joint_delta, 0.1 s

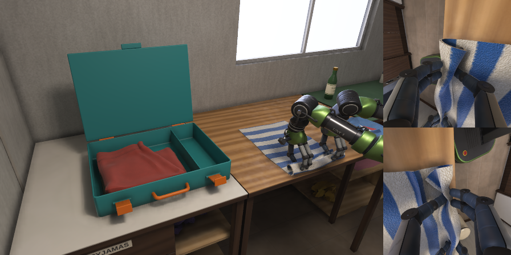R joints -39 35 70 -19 -91 -126, 545 147 27, -27 8 -96, -91 29 28, 5, tips 0 -10 142, 12 13 144, -12 13 144. L joints 8 29 79 6 -96 156, 595 308 26, -43 13 -89, 85 -27 -45, 16, tips 0 17 145, 12 -16 146, -12 -17 146. Torso joints 555. Base. Camera 252 1156 620, 68 -58 -46, -65 -76 -1

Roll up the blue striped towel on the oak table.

R511514476533489493506t500495502i500502502m500503502 L500500500500500500501t500500500i500500500m500500500 B500500500
